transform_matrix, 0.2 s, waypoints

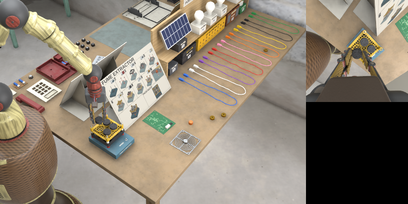R 258 -340 974, 0 1 -100, 44 -90 -1, 36. Base. Camera -850 -1002 2323, 67 23 -70, 33 -95 0
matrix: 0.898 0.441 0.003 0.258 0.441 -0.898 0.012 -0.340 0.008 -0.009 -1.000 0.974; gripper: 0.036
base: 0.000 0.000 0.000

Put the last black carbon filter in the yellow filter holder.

matrix: 0.899 0.438 -0.003 0.256 0.438 -0.899 0.003 -0.343 -0.001 -0.004 -1.000 0.959; gripper: 0.025
